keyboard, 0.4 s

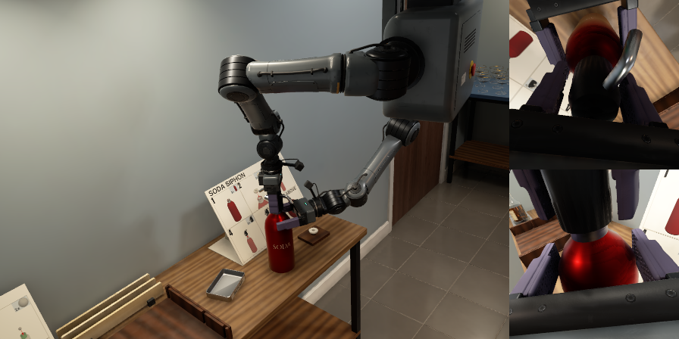R -10 789 1256, -97 8 -21, -22 0 98, 87. L -9 732 1257, 0 100 0, -18 0 -98, 63. Base. Camera 1768, -5 43 90, 99 11 0

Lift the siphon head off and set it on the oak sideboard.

R> x9 L> f1 x40
